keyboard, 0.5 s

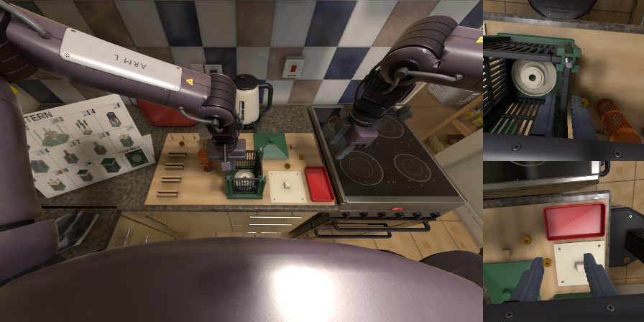R 300 406 307, 0 100 -1, 0 -1 -100, 48. L -44 477 283, 1 100 0, -100 0 1, 18. Base. Head 0 57. Camera 628, 0 84 54, 100 0 0

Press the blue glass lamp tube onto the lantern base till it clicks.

L> a4 r58 w39 q20 z22
